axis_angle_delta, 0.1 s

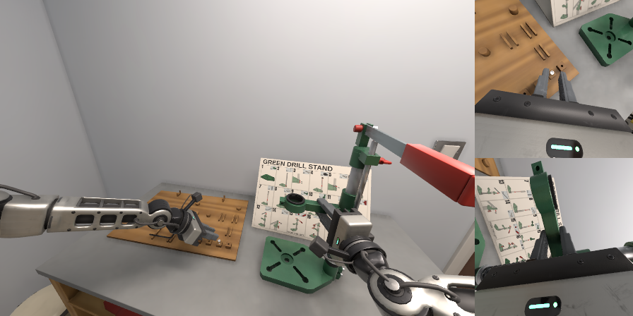R 537 -39 240, 91 42 1, -1 1 100, 24. L 485 276 75, 57 -43 -71, -60 -80 0, 20. Base. Head 22 20. Camera 125 36 511, 87 36 -34, 38 -92 0

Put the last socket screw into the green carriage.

right position: 0.1 0.0 -0.1; rotation: 0.84 0.52 0.12 0.1; gripper: 0.0
left position: 0.9 -0.7 -2.0; rotation: 0.10 0.98 0.17 0.1
base: 0.0 0.0 0.0
